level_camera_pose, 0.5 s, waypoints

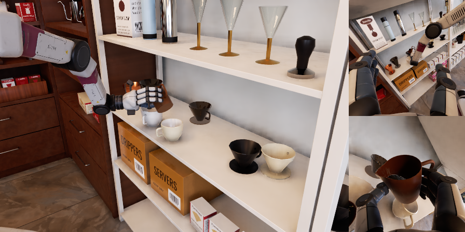R -72 391 1099, 100 -4 6, 2 -71 -71, 59, tips 0 -43 145, 23 33 147, 0 34 147, -23 36 146. L -685 131 1024, 99 8 13, 9 41 -91, 126, tips 0 76 145, 23 -74 147, 0 -74 147, -23 -74 147. Camera 535, -1 39 92, 100 2 0
R482598525600496506502429429059t500500500i500500500m500500500r500500500 L329533506599508513509541409126t500500500i500500500m500500500r500500500

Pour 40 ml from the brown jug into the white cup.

R491597510600497505502430428045t500526495i500487498m500486498r500487498
